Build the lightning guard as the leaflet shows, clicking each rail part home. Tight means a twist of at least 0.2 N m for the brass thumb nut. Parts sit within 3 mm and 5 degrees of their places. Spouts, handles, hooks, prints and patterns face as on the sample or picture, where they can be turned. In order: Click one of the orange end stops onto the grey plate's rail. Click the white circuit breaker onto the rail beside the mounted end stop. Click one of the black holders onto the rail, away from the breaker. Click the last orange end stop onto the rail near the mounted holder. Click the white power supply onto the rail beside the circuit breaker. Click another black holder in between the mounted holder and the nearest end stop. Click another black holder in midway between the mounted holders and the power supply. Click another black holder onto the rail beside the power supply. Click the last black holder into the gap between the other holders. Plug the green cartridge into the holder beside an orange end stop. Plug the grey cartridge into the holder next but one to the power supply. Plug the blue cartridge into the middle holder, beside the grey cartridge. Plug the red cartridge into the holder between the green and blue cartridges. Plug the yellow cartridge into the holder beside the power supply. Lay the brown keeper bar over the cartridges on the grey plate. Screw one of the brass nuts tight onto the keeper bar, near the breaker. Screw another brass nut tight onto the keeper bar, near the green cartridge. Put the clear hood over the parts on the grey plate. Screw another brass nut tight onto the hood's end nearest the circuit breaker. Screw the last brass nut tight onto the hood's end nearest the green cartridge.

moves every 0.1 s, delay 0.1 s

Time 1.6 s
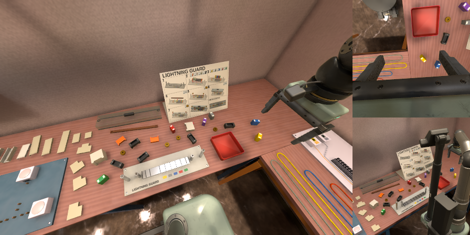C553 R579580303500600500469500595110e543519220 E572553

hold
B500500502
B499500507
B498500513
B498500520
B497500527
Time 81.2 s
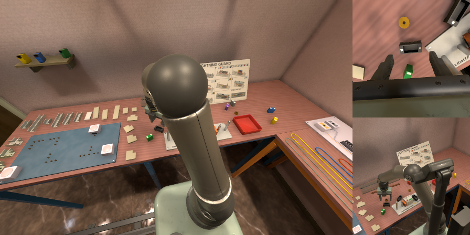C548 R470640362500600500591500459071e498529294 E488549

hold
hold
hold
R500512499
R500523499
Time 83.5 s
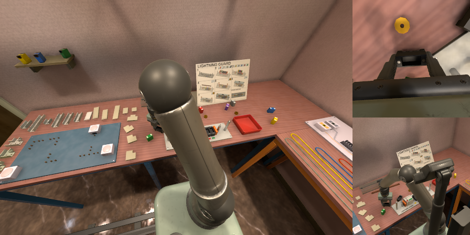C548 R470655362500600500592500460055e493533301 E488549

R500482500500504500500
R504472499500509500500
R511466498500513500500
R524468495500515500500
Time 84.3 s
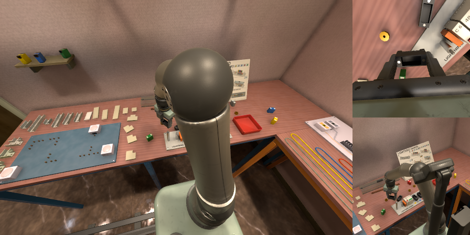C548 R485636359499600501574501433055e507524288 E488549

R547486491500516500500
R547486491500516500500
R546487491500516499500
R544491492500516499500
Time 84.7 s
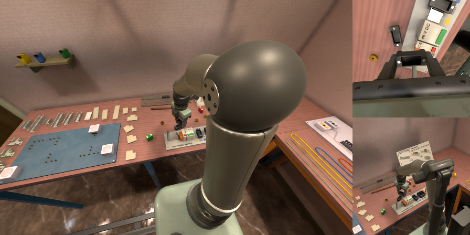C548 R506630355499600500556501417055e520521281 E488549

R541497492500516500500
R532508494500516500500
R522517496500515499500
R511520498499512499500
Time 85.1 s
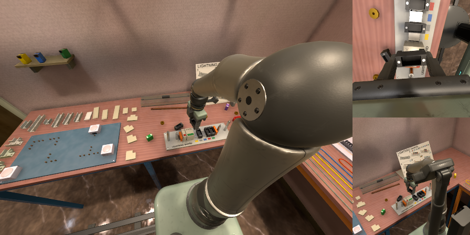C548 R522628352499600500536501407055e528520277 E488549

R504518499500508500500
R501511500500504500500
R500503500500501500500
hold
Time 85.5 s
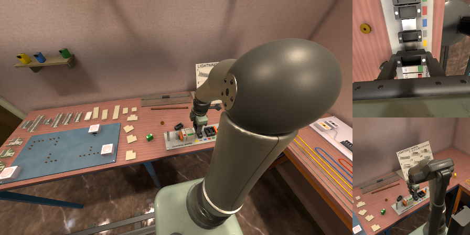C548 R526636351500600500521500402055e524520281 E488549

R500500500
R500502500
R500511500
R499521500e482504516
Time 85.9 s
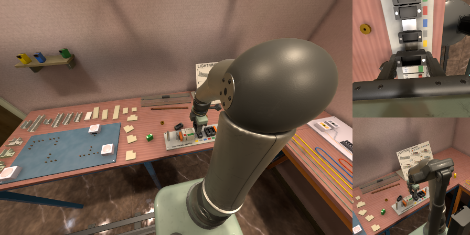C548 R526636352500600500521500402055e524520281 E488549

R499528500
R500529500
R501522500
R500514500
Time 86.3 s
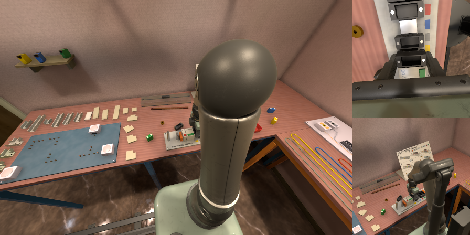C548 R526646351500600500521500402055e516523290 E488549

R500510500
R500511500
R500514500
R500516500
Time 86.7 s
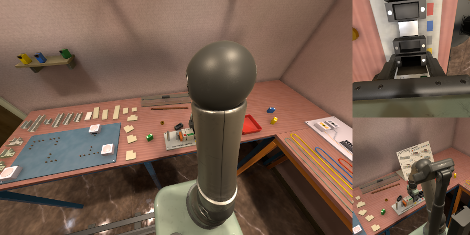C548 R526651352500600500521500402055e514524294 E488549

R500500501
hold
hold
hold
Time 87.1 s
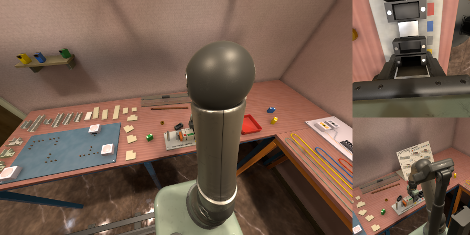C548 R526652352500600500521500402055e514525294 E488549

hold
hold
R500499501
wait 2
R500499501500500500511
hold
R500499500
hold
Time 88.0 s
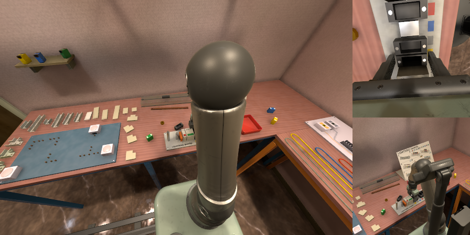C548 R526652352500600500521500402066e514525294 E488549

R500495500
R500486500
R500475499500502500500
R500468500500506500500
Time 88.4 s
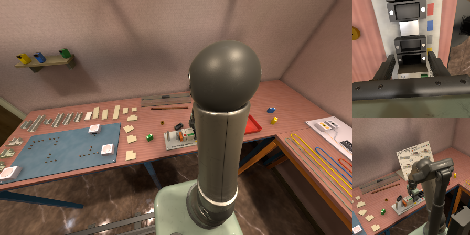C548 R526649352500600500521500402066e516524291 E488549

R497471502500511500500
R492483505500515500500
R488492508500518500500
R485497510499519500500
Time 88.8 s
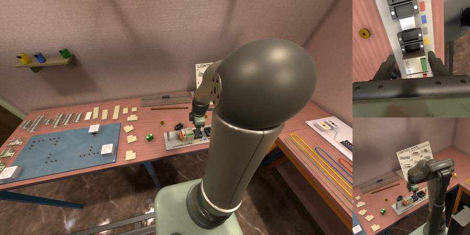C548 R525637353500600500506500400066e522521283 E488549

R484499511500519500505
R483500512500518500500
R483500511500518500500
R482501512500518500500e481505509
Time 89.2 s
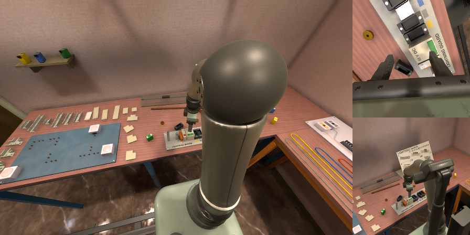C548 R518637357500600500477500403071e516522286 E488549

R482501512500519500500e479505509
R482502511500519500500
R483503511500518500500
R484503511500518500500
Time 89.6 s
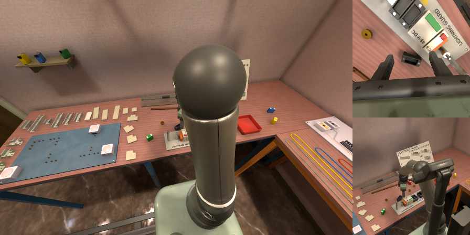C548 R510637362500600500450500413071e508525290 E488549

R485504510500518500500
R487506508501517500500
R490507506501515500500
R495507504500511501500
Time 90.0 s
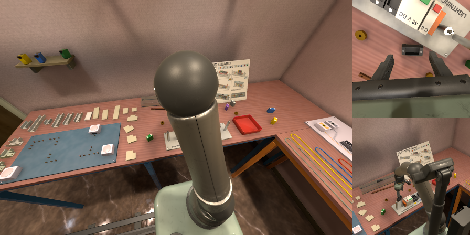C548 R503639367501600500429500430071e501528293 E488549

R498505502500507501500
R500502500500503500500
hold
hold
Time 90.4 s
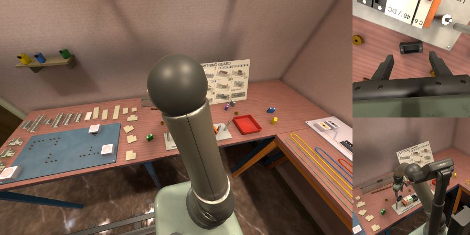C548 R502641368500600500421500439071e499529295 E488549

hold
R500512500
R500524500e488510513
R500528501e487511515
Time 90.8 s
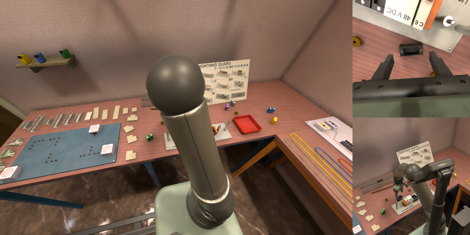C548 R502643368500600500421500439071e498530296 E488549

R500525500e490510514
R500518500
R500511500
hold
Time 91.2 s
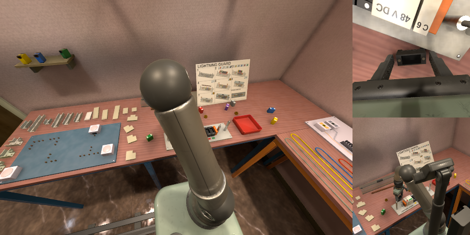C548 R502654368500600500421500439071e493534302 E488549

R500501500
hold
R500500500500499500460
R500500500500499500460
R500500500500500500460
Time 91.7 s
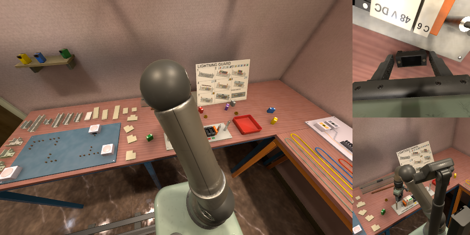C548 R502655368500600500421500438062e493534303 E488549

R500500500500500500490
R500500500500500500490
R500500500500500500490
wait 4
R500491500500499500500
R500481500500497500500
R500474500500492500500
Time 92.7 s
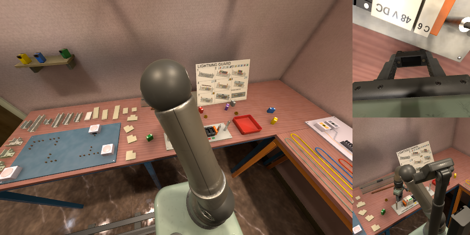C548 R502655367500600500421500438055e494533302 E488549

R500470500500487500500
R503470499500484500500
R508473497500483500500
R514481496500483500500
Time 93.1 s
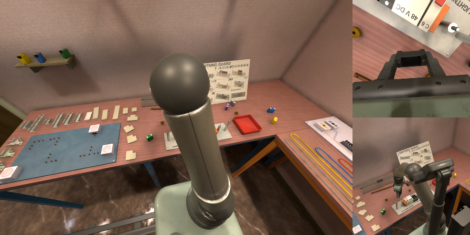C548 R502641367500600500434500425055e501528295 E488549

R520487493500483500500
R524493491500482500500
R528496490500482500500
R531499490500483499500
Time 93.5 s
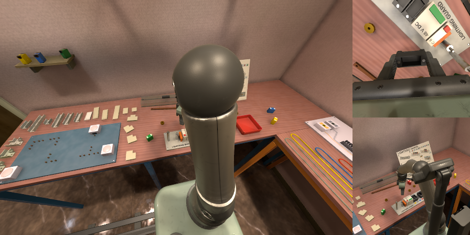C548 R511635365500600500456500410055e510524290 E488549

R532501489499483499500
R532502488499483500500
R532503488500483500500
R531505489500482500500
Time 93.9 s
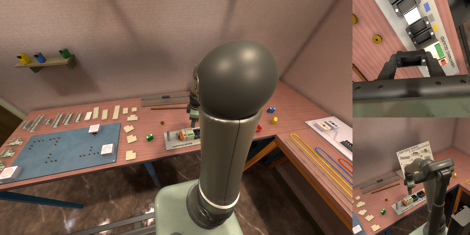C548 R524635360500600500482500402055e518522288 E488549

R527507491500482500500
R522511492500483500500
R517514494500485499500e497502508
R510514497500488499500e493503510
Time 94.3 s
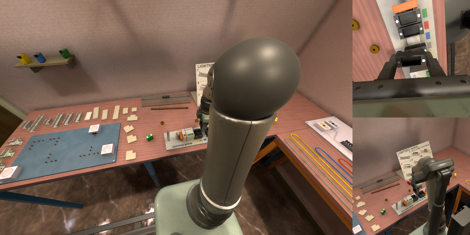C548 R536638356500600500508500400055e522522288 E488549

R504512499500492500500
R502507499500496500500
hold
hold
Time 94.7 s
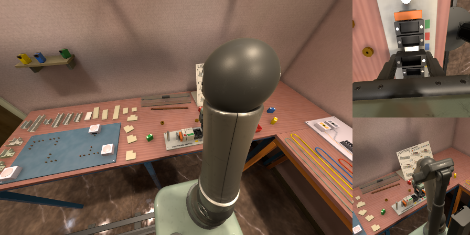C548 R539643355500600500521500402055e520523291 E488549

hold
R499506500
R499513500
R500516500
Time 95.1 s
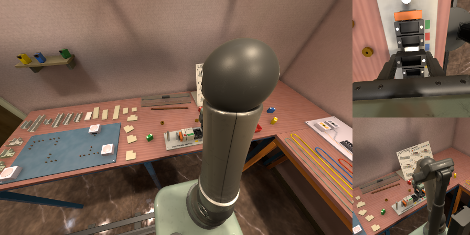C548 R539644355500600500521500402055e519523292 E488549

R501514500
R500510500
R500508500
R500507501
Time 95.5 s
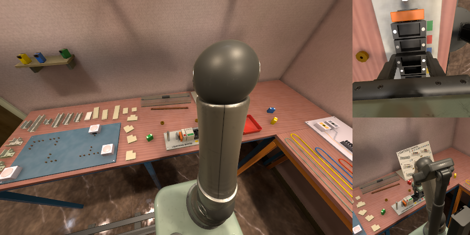C548 R539650355500600500521500402055e517525297 E488549

R500510501
R500513500
R500515500
hold
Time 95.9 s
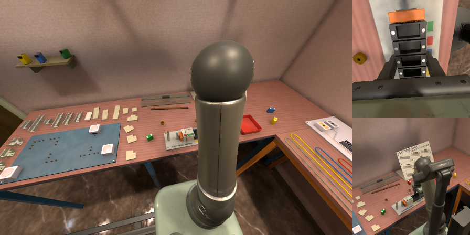C548 R540652355500600500521500402055e517526300 E488549

R499513500
R499506500500500500500
R499500501
R500499500
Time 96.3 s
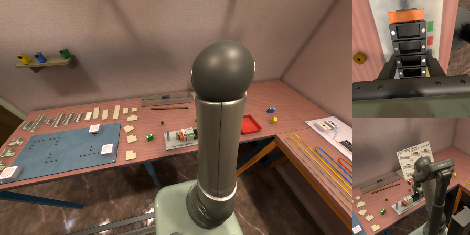C548 R539652354500600500521500402055e517526299 E488549

R500498501
hold
hold
R499498501500500500511
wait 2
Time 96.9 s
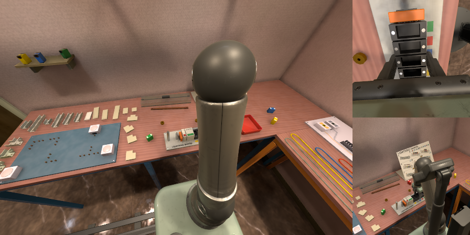C548 R539652354500600500521500402055e517526299 E488549

R499499505
R500495501
R500486499
R496476500500503500500
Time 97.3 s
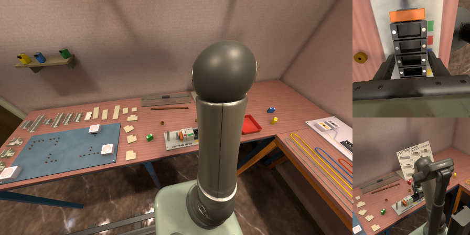C548 R539651354500600500521500402066e517525298 E488549

R491467499500509500500
R479467498500513500500
R464475496500515500500
R454483495500515500485
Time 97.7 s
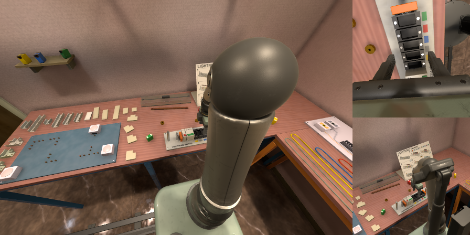C548 R534638354500600500510500400066e522521286 E488549

R451488495500515500500
R450490495500515500500
R449490495500515500500
R449490494500515501500
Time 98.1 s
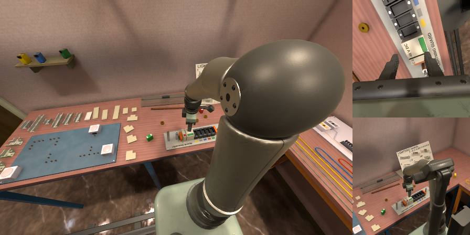C548 R514632352501600500487500401051e524520279 E488549

R449490495500515501500
R450490495499514500500
R450490495500514500500
R450490495500515501500e481502500
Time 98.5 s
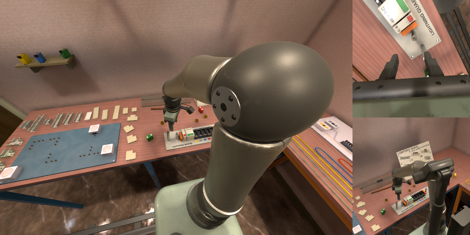C548 R491627349501600500466500406051e520520279 E488549

R450490495500515501500
R451495495500515501500
R456504496500517500500
R464517496500517500500
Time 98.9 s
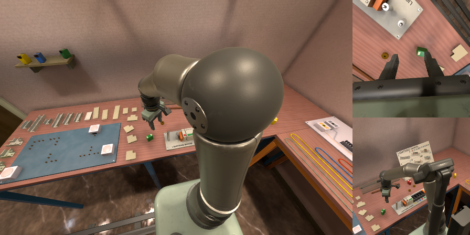C548 R469624347500600500445500416051e511522279 E488549

R476531498500516501500
R489534499500514501500
R497528500500510500500
R500517500500505500500
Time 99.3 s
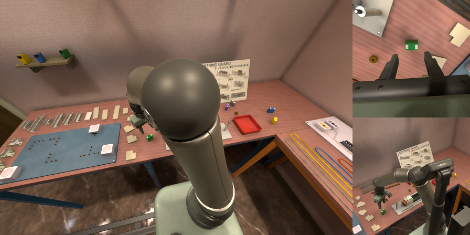C548 R458635345500600500427500432051e498526282 E488549

R500507500
hold
hold
R501512500
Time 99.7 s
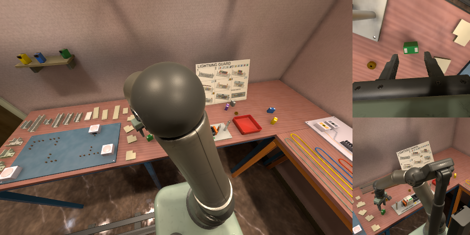C548 R458639346500600500424500436051e495527283 E488549

R501524500
R500528501500501501500
R501525501
R501518500501500500500e488507504
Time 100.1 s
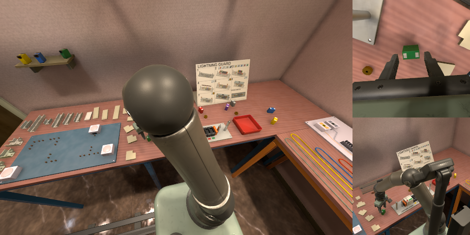C548 R458648346500600500423500436051e491529286 E488549

R499511500
hold
R500501500
R500500500500500500460
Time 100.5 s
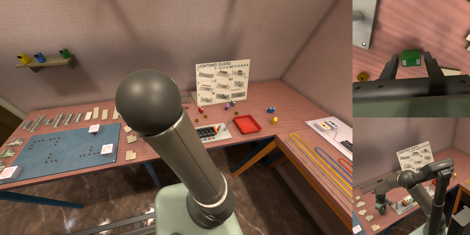C548 R458653346500600500423500436051e488531288 E488549

R500500500500500500460
R500500500500500500460
R500500500500500500490
R500500500500500500490
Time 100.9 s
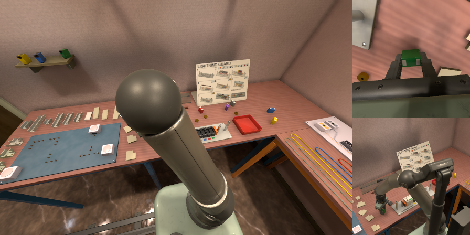C548 R458653346500600500423500436034e488531288 E488549

R500500500500500500490
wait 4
R500490500500499500500
R500478500500497500500
R500464500500493500500
R501453501500489500500
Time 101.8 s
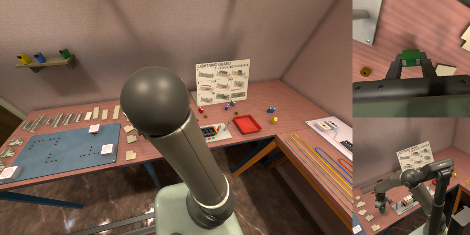C548 R458647346500600500426500433034e491530286 E488549

R506448500499487500500
R513450501499486500500
R529463504500485500500
R544478505500484500500
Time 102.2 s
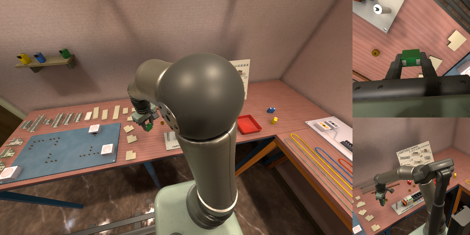C548 R462625346499600500441500419034e505523281 E488549

R551492506500486500500
R553500506500487499500
R555504506500488499500
R555505506500488500500
